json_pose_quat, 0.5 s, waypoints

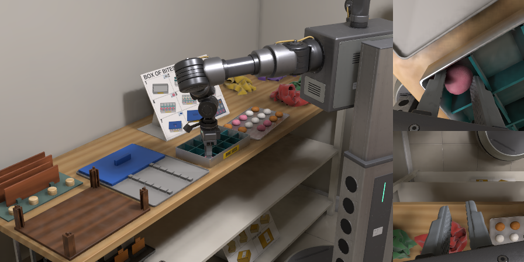R 381 -279 317, 1 0 -100, -62 78 0, 20. L 260 495 32, 0 0 -100, 94 -33 0, 32. Camera -1438 1388 991, 82 -41 -41, -45 -89 -1
{"right": {"position": [0.381, -0.279, 0.317], "rotation": [0.004, -0.330, 0.944, 0.001], "gripper": 0.020}, "left": {"position": [0.260, 0.495, 0.032], "rotation": [0.001, -0.816, -0.579, -0.001], "gripper": 0.032}}

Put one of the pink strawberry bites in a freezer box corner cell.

{"left": {"position": [0.260, 0.495, 0.029], "rotation": [0.002, -0.817, -0.577, 0.000], "gripper": 0.037}}
